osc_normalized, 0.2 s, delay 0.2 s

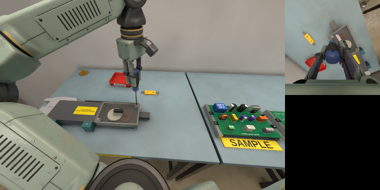R 561 -92 216, 0 0 -100, -58 81 0, 31. Base. Head -17 45. Camera 233 -24 458, 68 -21 -71, -29 -96 0

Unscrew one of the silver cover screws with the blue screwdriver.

[-0.003, -0.004, 0.001, 0.003, 0.001, 0.696, 1.00, 0.000, 0.000, 0.000, 0.000, 0.000]
